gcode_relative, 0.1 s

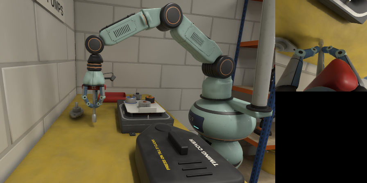R 613 71 956, 1 0 -100, 5 100 0, 6, tips 0 -12 146, 8 5 145, -10 6 145. Base. Camera 555 743 1161, -19 -96 -21, -98 18 5

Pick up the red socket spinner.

G91 G1 X0.0 Y0.5 Z26.3 A0.2 B0.1 C-9.5 S4.5
